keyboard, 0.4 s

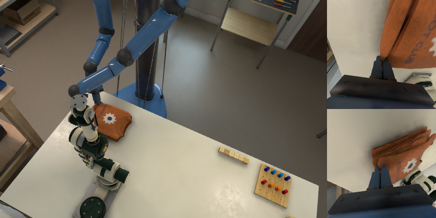R -293 1257 824, 16 81 -56, 86 -39 -32, 7. L -355 1261 686, 5 96 -29, 92 -16 -35, 8. Base. Camera 2103, 8 84 54, 100 -9 0

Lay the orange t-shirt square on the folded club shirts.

R> r9 z21 L> r10 s1 z21
